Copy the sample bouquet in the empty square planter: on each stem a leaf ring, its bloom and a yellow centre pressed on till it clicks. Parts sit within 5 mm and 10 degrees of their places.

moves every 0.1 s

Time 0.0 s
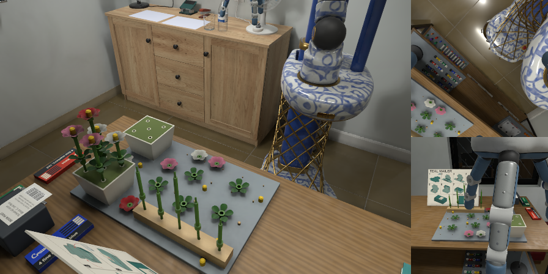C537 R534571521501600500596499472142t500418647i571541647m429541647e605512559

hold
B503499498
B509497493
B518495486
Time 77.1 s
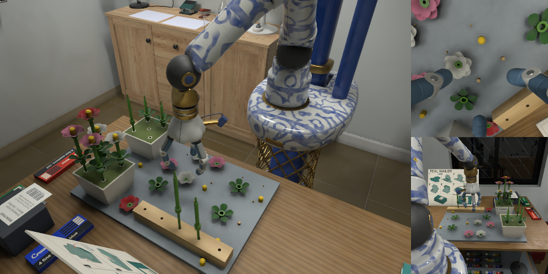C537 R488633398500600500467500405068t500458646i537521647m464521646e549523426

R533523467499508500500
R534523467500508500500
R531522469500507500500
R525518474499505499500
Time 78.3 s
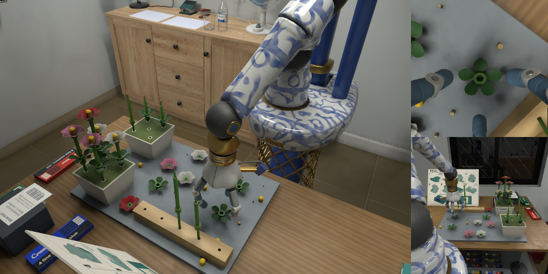C537 R507647378501600500448501414065t500460646i535520647m465520646e558532414

R502505497500513501500t500504500i496498500m504498500
R502507497500513500500t500505499i493496498m507496498
R501510497500512500500t500501500i498499500m502499500
R501513498499507500500t500504500i494497499m505497499e503510492
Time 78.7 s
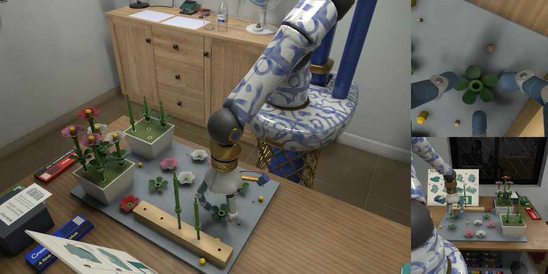C537 R508650377500600500433501426053t500465646i529517646m471517646e560535411

R501514500499503500500t500499501i502501501m498501501e500509493
R501509500
hold
hold
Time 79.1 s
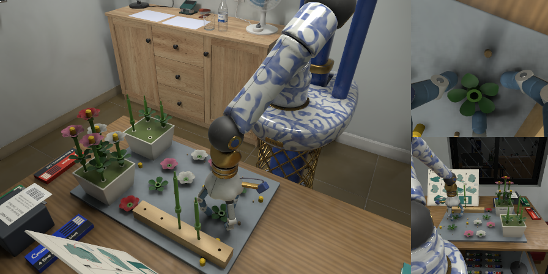C537 R509654377500600500430500428055t500464647i531518647m469518646e560538409

hold
Rt500505500i496498500m504498500
hold
Rt500505500i496498500m504498500
Rt500505500i496497500m504498500
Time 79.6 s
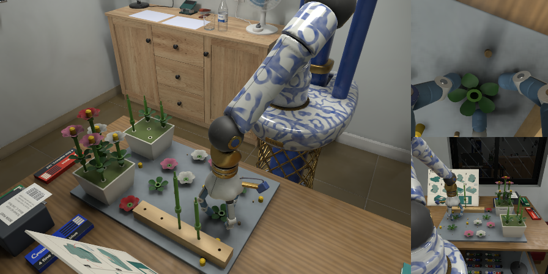C537 R509654377500600500431500428047t500469647i528516647m473516646e560538410

Rt500505500i496497500m504498500
Rt500502500i499500500m504498500
Rt500502499i497498499m503498499
Rt500503498i496498498
Rt500503499
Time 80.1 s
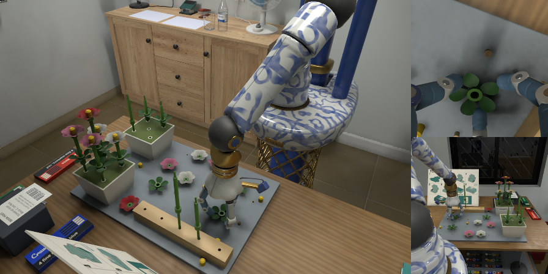C537 R508654377500600500431500428044t500471647i526515647m474515647e560538410

Rm503498499
hold
hold
R498488501i497498499
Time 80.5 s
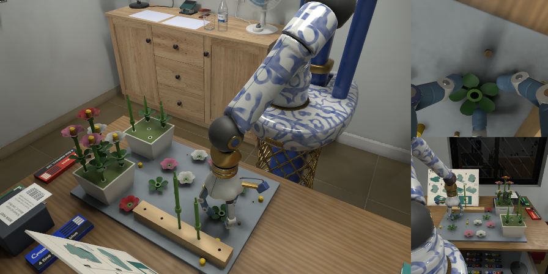C537 R509654377500600500431500428044t500471647i526515646m474515647e560538410

R496476503t500502500i498498500m503499499
R492472509500501500500
R485472516501503500500m502499499
R477474523501504500500t500502499i498499499
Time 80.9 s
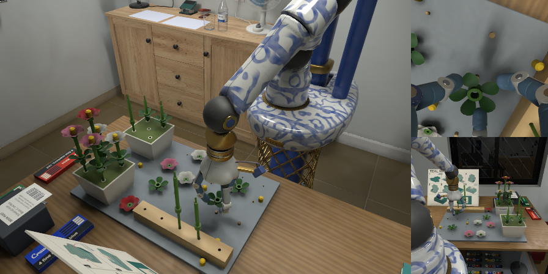C537 R505643381500600500429500429044t500471647i527515647m474515647e560531415

R471475528500504500500
R469475530500505500500
R468474531501505500500e488490513
R469475532501505500500e489492511
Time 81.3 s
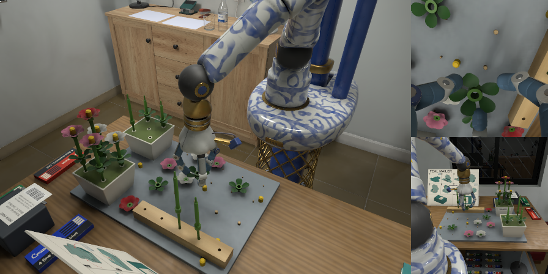C537 R492632394500600500424500435044t500471647i527515646m474515646e554525422

R469475532501505500500t500501500m501499500e487493512
R468474532501505500500e486493512
R468475531500505500500e485495511
R468475531500505500500
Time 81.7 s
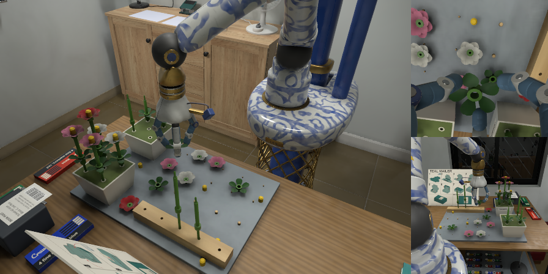C537 R479622406500600500420500440044t500470647i526515646m474515647e548522427

R469475531501505500500
R468475531501506500500
R469475531500505500500
R469475532500505500500
